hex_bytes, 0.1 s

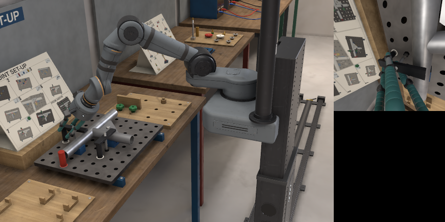R -443 830 1505, -59 77 25, 81 56 19, 35. Base. Camera 917, -2 45 89, 100 4 0

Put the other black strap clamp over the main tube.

7FD8118197F98097FECE2800800800
